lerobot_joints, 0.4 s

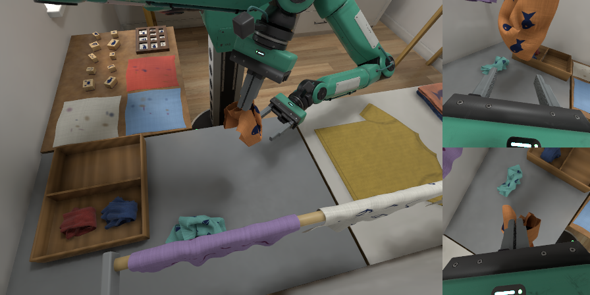R joints 119 31 -100 112 -85 102 -53, 535 -150 392, 27 -33 -90, -77 -64 0, 2. L joints 44 40 -70 125 -154 21 -150, 488 -49 213, 40 -90 -17, -91 -41 1, 68. Torso joints 652. Base. Camera 826 -284 719, -50 15 -85, 24 97 3
{"right_j1.pos": 118.8, "right_j2.pos": 31.0, "right_j3.pos": -99.9, "right_j4.pos": 112.3, "right_j5.pos": -85.2, "right_j6.pos": 101.7, "right_j7.pos": -52.8, "right_grip.pos": 2, "left_j1.pos": 44.0, "left_j2.pos": 39.6, "left_j3.pos": -70.5, "left_j4.pos": 124.7, "left_j5.pos": -154.3, "left_j6.pos": 21.4, "left_j7.pos": -150.4, "left_grip.pos": 61, "t1.pos": 651.8, "forward.pos": 0.0, "left.pos": 0.0, "turn_left.pos": 0.0}

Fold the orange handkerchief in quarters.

{"right_j1.pos": 118.8, "right_j2.pos": 31.0, "right_j3.pos": -99.9, "right_j4.pos": 112.2, "right_j5.pos": -85.2, "right_j6.pos": 101.7, "right_j7.pos": -52.8, "right_grip.pos": 0, "left_j1.pos": 40.6, "left_j2.pos": 31.8, "left_j3.pos": -67.8, "left_j4.pos": 122.3, "left_j5.pos": -159.6, "left_j6.pos": 25.8, "left_j7.pos": -149.5, "left_grip.pos": 64, "t1.pos": 651.7, "forward.pos": 0.0, "left.pos": 0.0, "turn_left.pos": 0.0}
